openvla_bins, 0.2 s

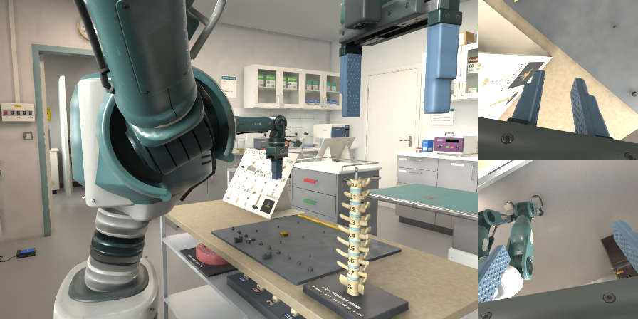R 155 -58 350, 1 100 10, 31 9 -95, 110. L 151 66 1327, 1 100 10, -53 9 -84, 29. Base. Camera 1233, -1 -100 -10

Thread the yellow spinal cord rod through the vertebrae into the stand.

128 128 128 128 128 128 255 128 128 128 128 128 128 67 128 128 128
